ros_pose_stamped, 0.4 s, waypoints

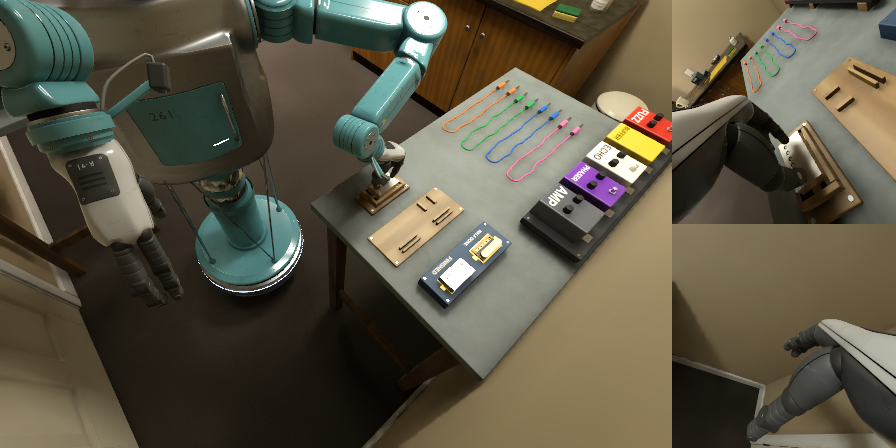R 552 -33 349, 0 0 -100, 100 0 0, 96, tips 15 -12 123, 21 106 124, 4 106 125. L 352 401 65, 0 0 -100, 35 -94 0, 25, tips 15 -19 124, 15 -73 125, 6 -43 74. Base. Camera 795 92 700, -49 20 -85, 37 93 1
right_pose: {position: {x: 0.5519, y: -0.0326, z: 0.3494}, orientation: {x: -0.707, y: -0.707, z: 0.000, w: 0.000}}
right_gripper: {position: 0.0960}
right_thumb: {thumb_x: 0.0150, thumb_y: -0.0120, thumb_z: 0.1231}
right_index: {index_x: 0.0212, index_y: 0.1056, index_z: 0.1243}
right_middle: {middle_x: 0.0040, middle_y: 0.1063, middle_z: 0.1253}
left_pose: {position: {x: 0.3520, y: 0.4015, z: 0.0646}, orientation: {x: 0.984, y: 0.178, z: 0.000, w: 0.001}}
left_gripper: {position: 0.0247}
left_thumb: {thumb_x: 0.0153, thumb_y: -0.0185, thumb_z: 0.1243}
left_index: {index_x: 0.0154, index_y: -0.0733, index_z: 0.1254}
left_middle: {middle_x: 0.0060, middle_y: -0.0433, middle_z: 0.0741}
base: {forward: 0.0000, left: 0.0000, turn_left: 0.000}

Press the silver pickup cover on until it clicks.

left_pose: {position: {x: 0.3520, y: 0.4015, z: 0.0566}, orientation: {x: 0.984, y: 0.178, z: 0.000, w: 0.001}}
left_thumb: {thumb_x: 0.0152, thumb_y: -0.0188, thumb_z: 0.1247}
left_index: {index_x: 0.0152, index_y: -0.0743, index_z: 0.1257}
left_middle: {middle_x: 0.0060, middle_y: -0.0438, middle_z: 0.0746}
base: {forward: -0.0001, left: 0.0007, turn_left: 0.000}
